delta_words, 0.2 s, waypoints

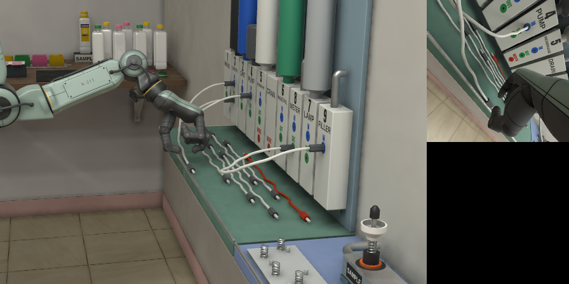R -57 506 1735, 11 90 -42, 97 0 25, 13, tips 23 33 129, 23 79 131, 8 52 90, -14 49 80. Camera 552, 0 26 96, 100 -2 0

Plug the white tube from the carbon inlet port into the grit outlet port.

R left 1 down 8 away 4 tipaway 0 open 1t500500500i500500500m500500500r500500500
